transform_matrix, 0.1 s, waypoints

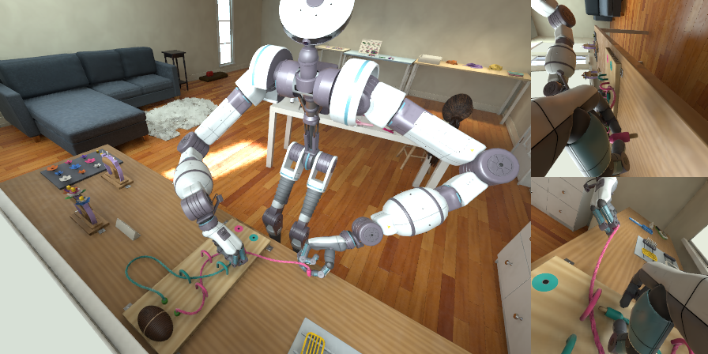R 617 45 39, -1 0 -100, 1 100 0, 12, tips 24 35 133, 26 81 135, 9 54 89. L 509 301 57, 82 0 -57, -1 100 -1, 3, tips 24 -40 133, 27 -72 136, 9 -55 82. Base. Camera 1014 422 813, -69 -43 -59, -57 82 5
right matrix: -1.000 0.015 -0.005 0.617 0.015 1.000 0.003 0.045 0.005 0.003 -1.000 0.039; gripper: 0.012; thumb: 0.024 0.035 0.133; index: 0.026 0.081 0.135; middle: 0.009 0.054 0.089
left matrix: -0.570 -0.006 0.822 0.509 -0.009 1.000 0.001 0.301 -0.822 -0.007 -0.570 0.057; gripper: 0.003; thumb: 0.024 -0.040 0.133; index: 0.027 -0.072 0.136; middle: 0.009 -0.055 0.082
base: 0.000 0.000 0.000

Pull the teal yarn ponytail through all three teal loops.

right matrix: -1.000 0.015 -0.004 0.623 0.015 1.000 0.002 0.046 0.004 0.002 -1.000 0.038; gripper: 0.014; thumb: 0.024 0.034 0.133; index: 0.026 0.082 0.135; middle: 0.009 0.054 0.092
left matrix: -0.571 -0.002 0.821 0.510 -0.005 1.000 -0.002 0.301 -0.821 -0.005 -0.571 0.057; gripper: 0.000; thumb: 0.025 -0.044 0.132; index: 0.027 -0.068 0.134
